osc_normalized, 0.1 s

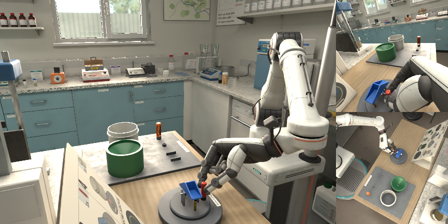R 580 337 74, 70 10 -71, 15 -99 0, 0, tips 22 50 176, 24 78 178, 9 64 89, -14 61 80, -31 59 72. Camera 866 819 469, -33 -89 -32, -94 35 -1

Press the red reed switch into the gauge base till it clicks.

[0.000, 0.000, 0.000, 0.000, 0.000, 0.000, 1.00, -0.010, -0.094, 0.035, -0.016, 0.097, 0.041, 0.000, 0.000, 0.000, 0.000, 0.000, 0.000, 0.000, 0.000, 0.000]
